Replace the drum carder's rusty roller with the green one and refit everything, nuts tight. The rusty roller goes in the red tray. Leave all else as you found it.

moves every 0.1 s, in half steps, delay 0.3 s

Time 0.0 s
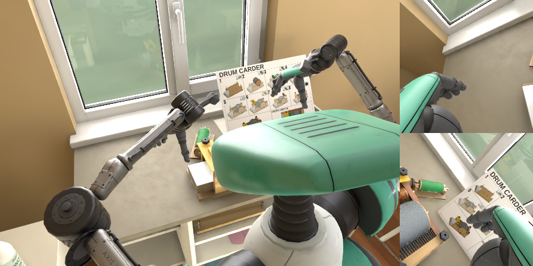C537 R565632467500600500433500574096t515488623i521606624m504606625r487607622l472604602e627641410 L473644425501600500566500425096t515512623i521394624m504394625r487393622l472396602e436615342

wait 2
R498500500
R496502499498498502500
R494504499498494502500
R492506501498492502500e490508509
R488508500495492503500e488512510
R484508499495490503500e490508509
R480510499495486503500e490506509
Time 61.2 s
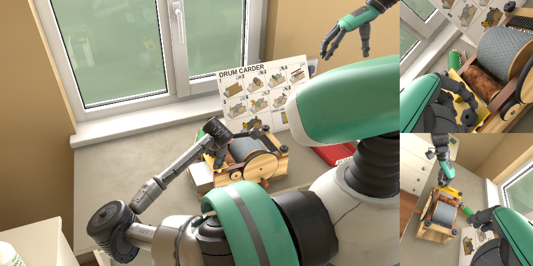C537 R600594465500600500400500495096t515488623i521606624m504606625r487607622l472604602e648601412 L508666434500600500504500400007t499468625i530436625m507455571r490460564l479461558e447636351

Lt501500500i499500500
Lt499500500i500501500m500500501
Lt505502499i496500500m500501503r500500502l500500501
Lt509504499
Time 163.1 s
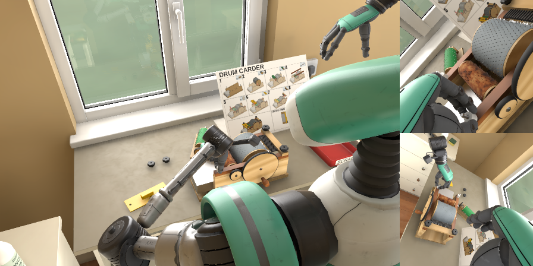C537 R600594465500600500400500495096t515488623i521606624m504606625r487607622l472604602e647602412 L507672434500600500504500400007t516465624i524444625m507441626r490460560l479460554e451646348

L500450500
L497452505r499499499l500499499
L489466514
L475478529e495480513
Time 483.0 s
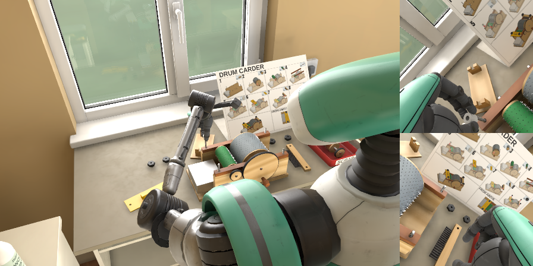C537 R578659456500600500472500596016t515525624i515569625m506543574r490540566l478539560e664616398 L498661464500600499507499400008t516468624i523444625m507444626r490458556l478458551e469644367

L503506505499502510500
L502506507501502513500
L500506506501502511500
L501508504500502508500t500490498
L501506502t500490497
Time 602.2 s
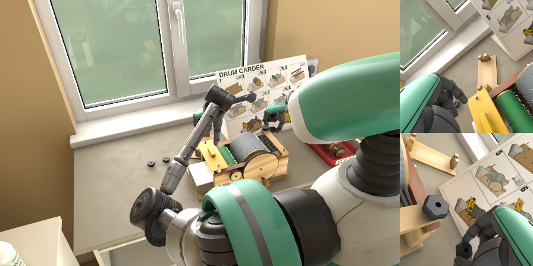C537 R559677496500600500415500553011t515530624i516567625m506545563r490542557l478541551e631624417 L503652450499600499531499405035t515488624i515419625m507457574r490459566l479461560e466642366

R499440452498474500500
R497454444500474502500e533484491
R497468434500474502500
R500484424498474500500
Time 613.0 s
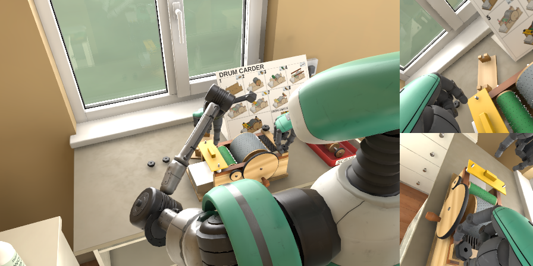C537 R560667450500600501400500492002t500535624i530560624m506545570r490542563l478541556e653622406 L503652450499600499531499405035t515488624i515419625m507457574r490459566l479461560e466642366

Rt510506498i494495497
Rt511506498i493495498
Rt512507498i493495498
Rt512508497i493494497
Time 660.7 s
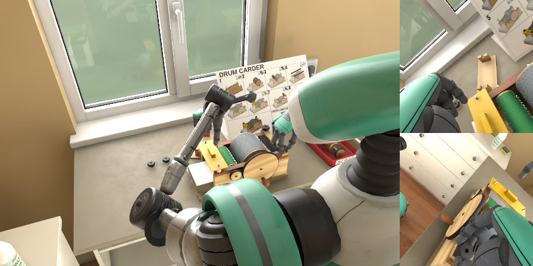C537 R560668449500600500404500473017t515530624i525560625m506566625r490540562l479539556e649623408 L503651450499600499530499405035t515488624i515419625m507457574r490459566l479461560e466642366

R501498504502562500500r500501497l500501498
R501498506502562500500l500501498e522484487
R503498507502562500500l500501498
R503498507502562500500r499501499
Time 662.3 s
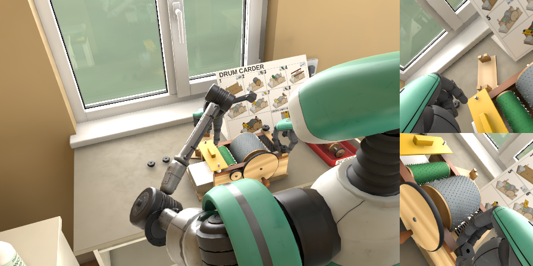C537 R558668449499600500431500572016t513531623i524558624m505567625r490543556l478542551e657621403 L503652451499600499530499405035t515488624i515419625m507457574r490459566l479461560e466642366

Rt500499500i500501500m500501500
Rt501499500i500501500m500501500
Rt501499499i500502499m500502499
R500500500t501498500i500503500m500502500
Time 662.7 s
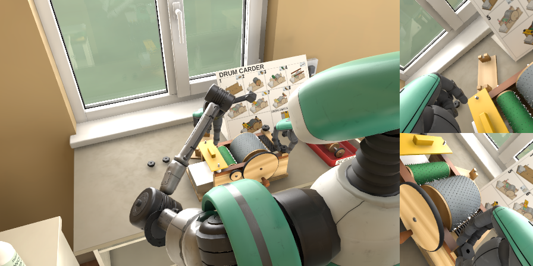C537 R558668449500600500431500572019t512529624i524559625m505568626r490543556l478542551e657621403 L503652450499600499530499405035t515488624i515419625m507457574r490459566l479461560e466642366

Rt501492500i500512500m500508500r500499503l500499503
Rt502493500i500513500m501506500r500499504
Rt502495501i499508501m501502500r500497504l501498506
R498492500m501498500r500499506l500499504
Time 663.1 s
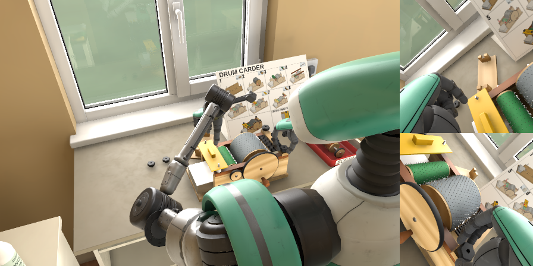C537 R558668449500600500431500573024t513527624i524562625m505570625r490542556l478542551e657621403 L503652450499600499530499405035t515488624i515419625m507457574r490459566l479461560e466642366

R498478500m501497500l500500503
R500464502500496500500l500500502
R498454508500484500500m500499500r500500502
R496456518500472500500
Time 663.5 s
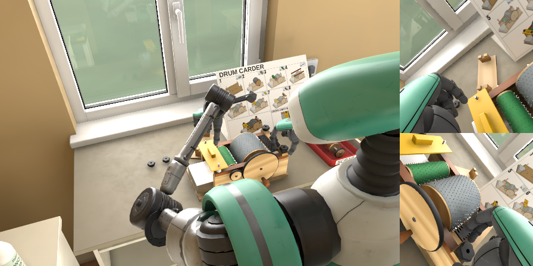C537 R558667449500600500431500573037t515521624i524572626m506574625r490540563l478540557e657621403 L503652450499600499531499405035t515488624i515419625m507457574r490459566l479461560e466642366

R493466531500468500500l501500501
R488478542500466500500r500500501
R486490548500466502500
R486496550500466500500l500499501
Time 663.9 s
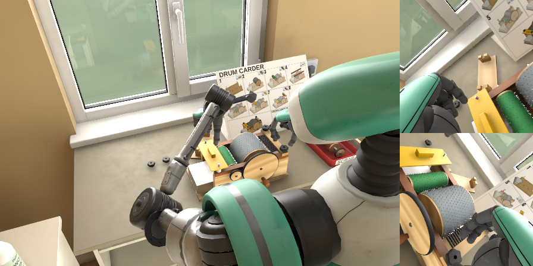C537 R558658452500600500421500562036t515521625i524572626m506572625r490540565l478540558e655619405 L503651450499600499531499405035t515488624i515419625m507457574r490459566l479461560e466642366

R488500549500466500500
R488500549500466500500
R488500549500466500500e450498527
R486500548502464500500e446494528
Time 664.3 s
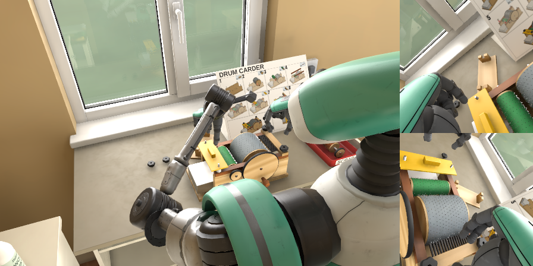C537 R555656462500600500408501539036t515521625i524572626m506572625r490540566l479539559e648620411 L503652450499600499531499405035t515488624i515419625m507457574r490459566l479461560e466642366

R486500548502464500500
R488502549502466500500
R488504549502466500500
R490512541500468500500
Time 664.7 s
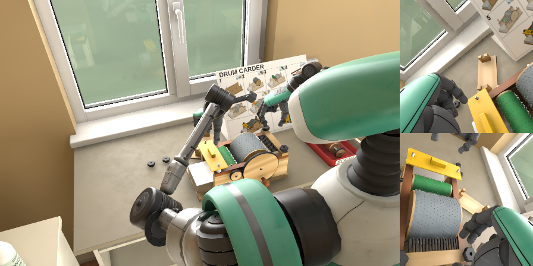C537 R551656474500600499401500510036t515521625i524572626m506572625r490540566l479539560e635619417 L503652450499600499531499405035t515488624i515419625m507457574r490459566l479461560e466642366

R492516527500476500500
R497518514502484499500
R501508504502492499500
hold
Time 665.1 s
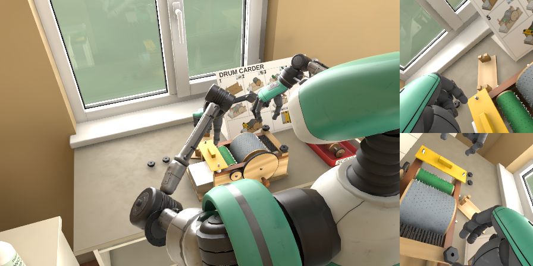C537 R549659483500600499401500487036t515521625i524572626m506572625r490540566l479539560e619618421 L502652450499600499531499405035t515488624i515419625m507457574r490459566l479461560e466642366

hold
R500500500
R500504498
R503512488
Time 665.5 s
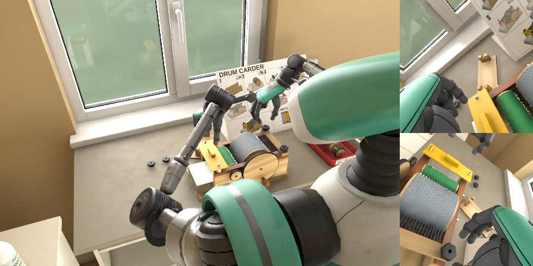C537 R549660484500600500401500483036t515521625i524572626m506572625r490540566l479539560e617618421 L503652450499600499531499405035t515488624i515419625m507457574r490459566l479461560e466642366

R504520484
R503526488
R501528494
R500524498
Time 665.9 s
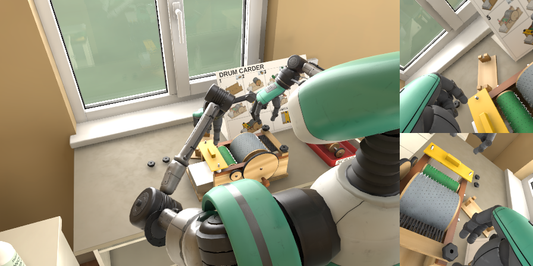C537 R549661482500600500401500484036t515521625i524572626m506572625r490540566l479539560e620620421 L502652450499600499531499405035t515488624i515419625m507457574r490459566l479461560e466642366

R498518500
R500508500
hold
hold
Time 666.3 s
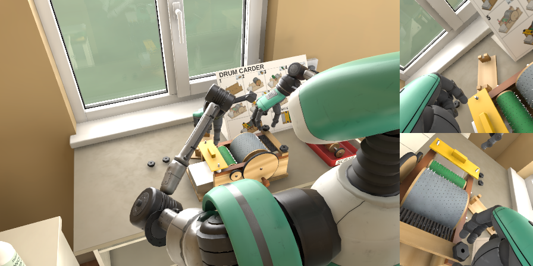C537 R549667481500600500401500484036t515521625i524572626m506572625r490540566l479539560e620622420 L503652450499600499531499405035t515488624i515419625m507457574r490459566l479461560e466642366

hold
R499500496t500505500i500494500m500495500
R499500494t500506500
Rt500506500i500493500m500495500
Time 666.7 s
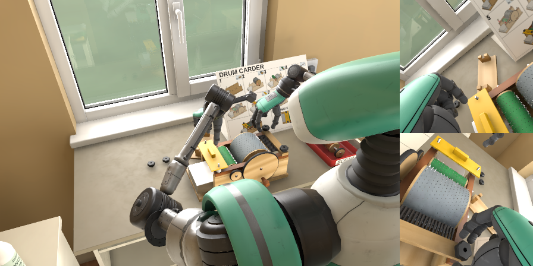C537 R549668481500600500401500484036t515521625i524572626m506572625r490540566l479539560e620622420 L503652450499600499531499405035t515488624i515419625m507457574r490459566l479461560e466642366

Rt500505500i500493500m500495500
Rt500505500i500494500m500495500
Rt500502500i500493500m500500499
Rt500507498i500496498m500496498
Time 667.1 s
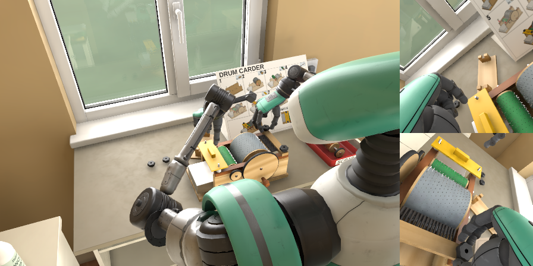C537 R549668480500600500401500484023t515527625i524564626m506567626r490540566l479539560e621623420 L503652450499600499531499405035t515488624i515419625m507457574r490459566l479461560e466642366

Rt502521493i498490496m500490496r500500498l501501498
R502500500500504500500t503527490i498488495m499486495r500500497
R500498500500524500500r500500497l501500497
R500498502502548500500t502525491i498488496m499486495r500500497l500500497
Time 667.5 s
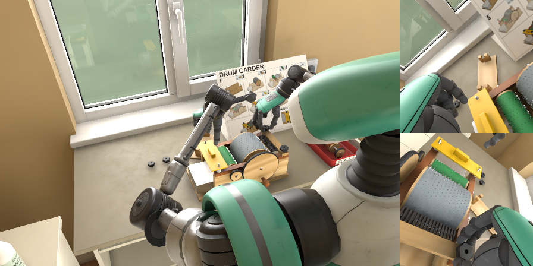C537 R549668480500600500401500484019t515529624i524560625m506566625r490540566l479539559e621623420 L502652450499600499531499405035t515488624i515419625m507457574r490459566l479461560e466642366

R500498502502558500500r500500497e554498488
R499498504500560500500t502526490i497488495m500485494r500500497l500500498
R501498504500562500500t503530488i497486495m500483493r500500497l501501498
R501498504502562500500t504533486i497485494m499482492l501501498
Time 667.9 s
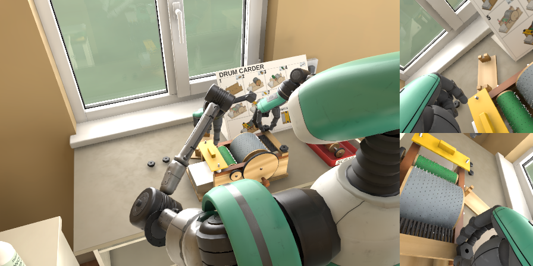C537 R549668480500600500402500518017t515530624i524559625m506566625r490540561l479539555e629623418 L503651450499600499531499405035t515488624i515419625m507457574r490459566l479461560e466642366

R501498506502562500500t505535484i496484493m499481491r500501497l500501498
R503498507502562499500t506535484i496485494l500500498
R503498507500562498500l500501498
R504498507500562500500r499501499
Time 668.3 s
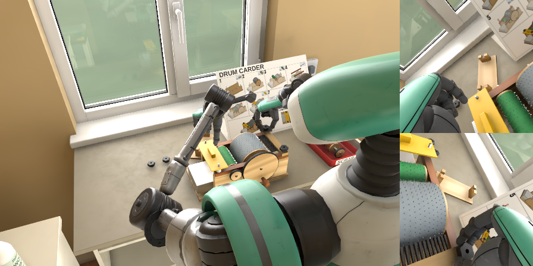C537 R548668480500600500417500555016t514530624i524558625m506565625r491540559l479540553e636622416 L502651450499600499531499405035t515488624i515419625m507457574r490459566l479461560e466642366

R504498507502562499500
R506498508502560499500t509535484m498480491r500501499l500501499
R506498508500548498500
R509498506500532498500t512535484r500502499
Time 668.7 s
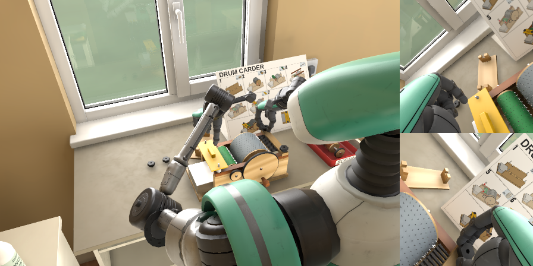C537 R548668480500600500449500586016t511530624i524558625m507566625r490541557l479541551e635622416 L502652450499600499531499405035t515488624i515419625m507457574r490459566l479461560e466642366

R509498506500524498500e488492505
R502500500500494500500e502502499
Rt513535483i497487494m498479490e507504497
hold
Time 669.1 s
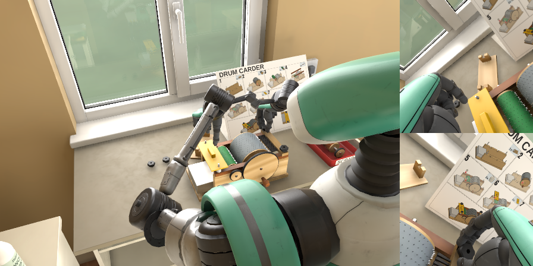C537 R547668480499600500473500596016t510530624i523557625m507566625r490543556l478542550e632623417 L502652450499600499531499405035t515488624i515419625m507457574r490459566l479461560e466642366

hold
Rt501525489i498486495m501476489
R507498498t496514493i499487495m501484493l500499501
R500496498t494502500i500495498m500494497r500498502
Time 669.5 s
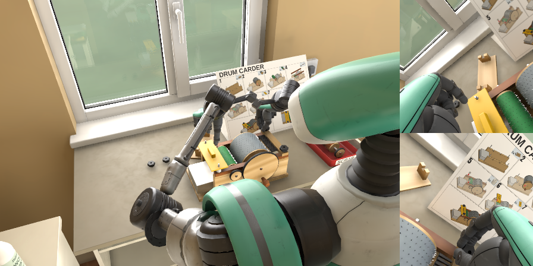C537 R547668481499600500467499594000t524550617i522555623m504562624r490543556l478542550e633623417 L502652451499600498531499405035t515488624i515419625m507457574r490459566l479461560e466642366

R496498499t491483505i501509500m500506501r500498506l501498505
R496498499t491472507i501515501m501513502r500497507l501497506
Ri501514501m501514502r500499507l501498507
Rt493475504m501508501
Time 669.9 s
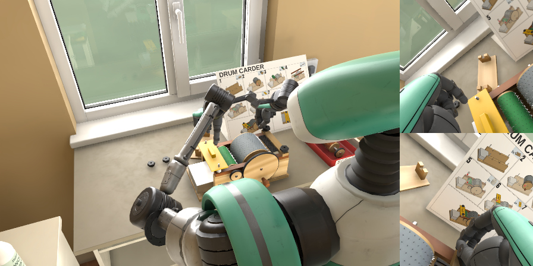C537 R546668481499600500467500594000t523549618i523558625m505560623r490541558l478541552e631623417 L503652451499600499530499405035t515488624i515419625m507457574r490459566l479461560e466642366

Rt495485500m500502500r500500502l500500502
Rt498496500r500500501
Rt500502500r500500501
Rt501505500
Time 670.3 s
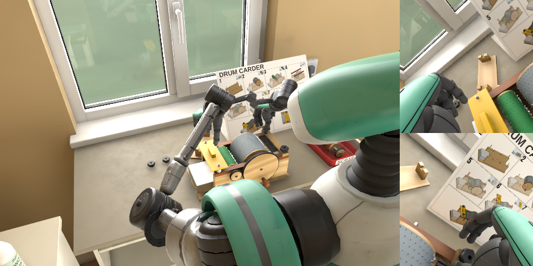C537 R546668481499600500467500595039t514518625i524572626m506573625r490540565l479539559e631623417 L503652450499600499530499405035t515488624i515419625m507457574r490459566l479461560e466642366

hold
R498498500
hold
hold
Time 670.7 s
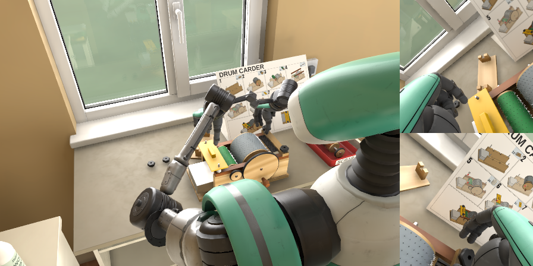C537 R546668481499600500467500595037t514520624i524572626m506572625r490540566l479539559e631623417 L502652450499600499531499405035t515488624i515419625m507457574r490459566l479461560e466642366

R514498495
R525498491500496500500
R520498494500470500500
R508498500498444500500
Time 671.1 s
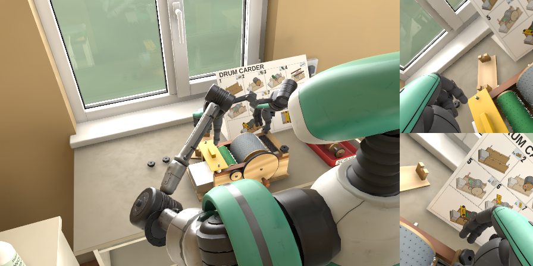C537 R547668481499600500467500595036t515521624i524572626m506572625r490540566l479539559e632623417 L502652450499600499531499405035t515488624i515419625m507457574r490459566l479461560e466642366

R502500500498432500500
R500500500500430502500
R500500500500430502500
R500500500500434502500
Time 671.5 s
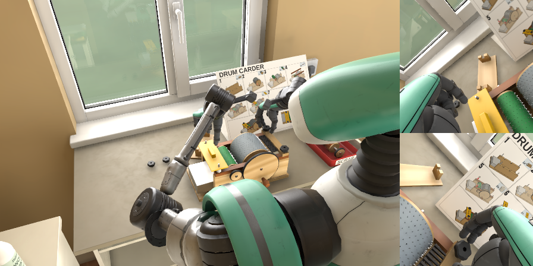C537 R549668480500600499437501577036t515521624i524572626m506572625r490540566l479539559e637623415 L503651450499600499531499405035t515488624i515419625m507457574r490459566l479461560e466642366

R500498500500458502500
hold
hold
hold
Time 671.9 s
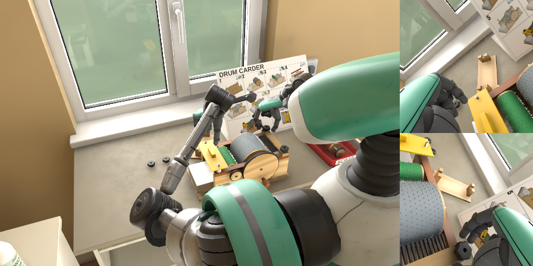C537 R549668480499600499410500543036t515521624i524572626m506572625r490540566l479539559e635623416 L503652450499600499531499405035t515488624i515419625m507457574r490459566l479461560e466642366

hold
hold
R502502500
hold
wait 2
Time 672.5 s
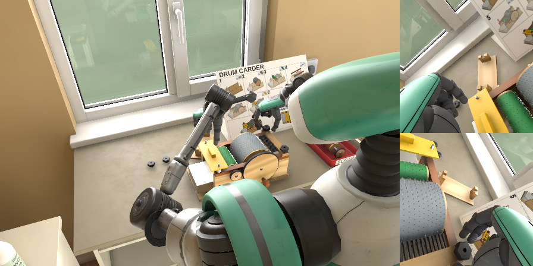C537 R549668480499600499409500542036t515521624i524572626m506572625r490540566l479539559e635624416 L503652450499600499531499405035t515488624i515419625m507457574r490459566l479461560e466642366

R499498498t500505500i500494500m500495500
R497498495
Rt500505500i500494500m500495500
R500500498t500504500i500494500m500495500
Rt500504500i500494500m500495500
Rt500504500i500494500m501500500
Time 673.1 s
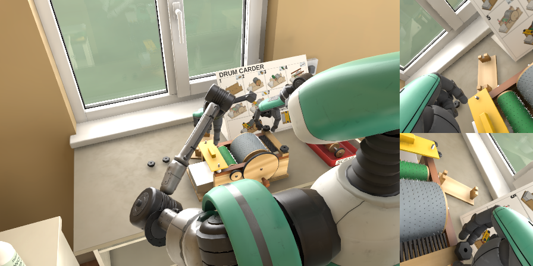C537 R549668480499600499409500542027t515525624i524567626m506568625r490540566l479539559e635624416 L503652450499600499531499405035t515488624i515419625m507457574r490459566l479461560e466642366

Rt500501499i500498499m500498499
Rt501514496i499493497m500492497r500500499l500501499
R500500500500504500500t503524491i498488495m499487494r500500497l501500497
R500500500500524500500t503525491i497487495m499486494l501500497
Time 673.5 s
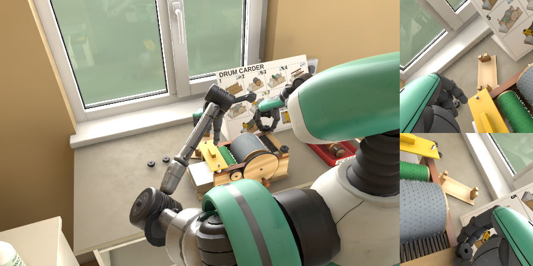C537 R549668480499600499409500542021t515528624i524562626m506566626r490540566l479539559e635624416 L502652450499600499531499405035t515488624i515419625m507457574r490459566l479461560e466642366

R500498500500544498500i497489496r500500497l501501497e515488495
R502498500500554498500r500500497l501500498
R501498502500554500500t506527490i498488496m500484494r500500497l500500498
R503498505502542500500t508530488i498487495m499481492r500500497l500500498
R502500500500496500500t510533486i498487495m499479491r500500497l500500498
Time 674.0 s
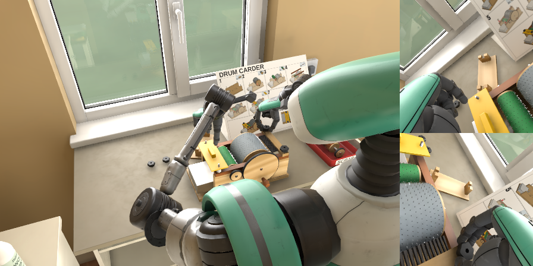C537 R549668479500600499421500561018t512530624i523560625m506566625r490540562l479540556e637622415 L502651450499600499531499405035t515488624i515419625m507457574r490459566l479461560e466642366

Rl500501498
Rt503531486m499477490r500501498
Rl500501499
hold
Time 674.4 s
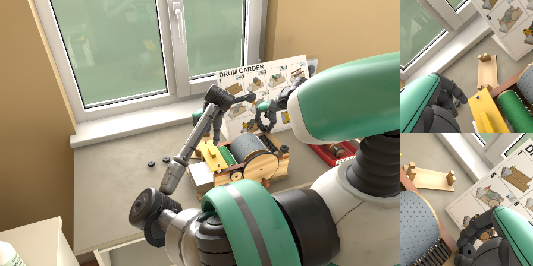C537 R548668479499600499430500571012t517534623i523555623m507566625r491540559l479539553e637622415 L502652450499600499531499405035t515488624i515419625m507457574r490459566l479461560e466642366

Rt501527488i498492497m496480491r499501499l500501499
R504500501t500512496i499497499m498491497r500501500
R502502500t500499500i500501500m501500500r500499500l500500501
R502502500i500501500m501501500r500499501l500499501
Rt500499500i500502500m500501500
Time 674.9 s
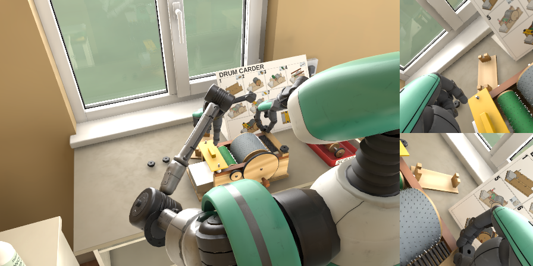C537 R548668479499600499429500571012t517533623i523555624m508566626r490541557l478541551e637622415 L502652450499600499531499405035t515488624i515419625m507457574r490459566l479461560e466642366

Rt500499500i500502500m500502500
Rt500495500i500505500m500504499
Rt499490500i500513501m499508499r500500502l500500503
Ri500516501m498505499r500501505
Rt498495500i500511501m498501500l500499502
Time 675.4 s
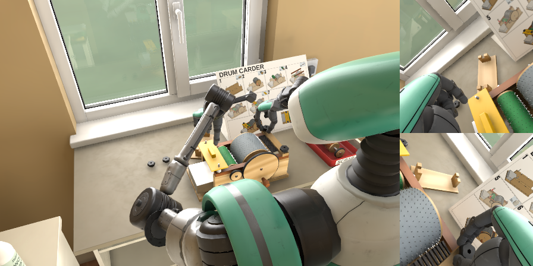C537 R548668479499600499430500571018t517531624i524558624m510569626r490540558l478540552e637622415 L502652450499600499530499405035t515488624i515419625m507457574r490459566l479461560e466642366

Ri500503501m498497501r500500503l500500502
R498498500t499500501r500500502
R496496499i500498500m499499500r500500502l501500502
Rr500500502
